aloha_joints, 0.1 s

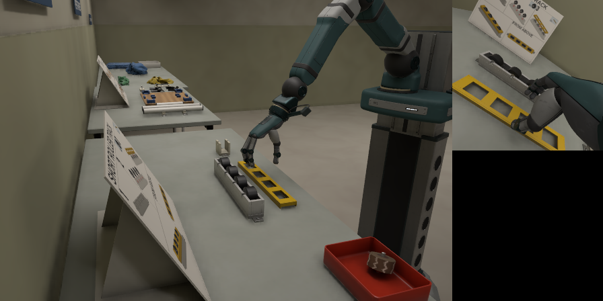R joints 9 46 100 -4 17, 681 -74 933, 8 17 -98, 92 -39 1, 62, tips 15 8 124, 21 85 126, 4 85 125. Torso joints 711. Camera 1432 643 1321, -61 -72 -33, -77 64 1
[0.158, 0.798, 1.739, -0.070, 0.302, 0.64, 0.015, 0.008, 0.124, 0.021, 0.085, 0.126, 0.004, 0.085, 0.125, 0.711]

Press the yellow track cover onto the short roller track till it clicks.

[0.155, 0.822, 1.739, -0.088, 0.304, 0.65, 0.015, 0.009, 0.124, 0.021, 0.086, 0.126, 0.004, 0.085, 0.125, 0.711]
